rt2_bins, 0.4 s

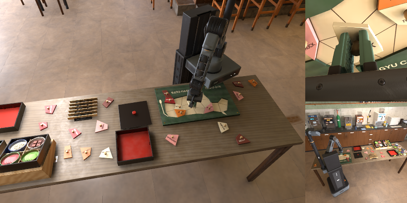R 232 -286 78, 1 1 -100, -67 -74 -1, 12. Base. Camera 843 -962 1148, -55 32 -77, 51 86 0

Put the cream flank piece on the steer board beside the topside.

0 59 104 113 128 129 130 254 128 128 128
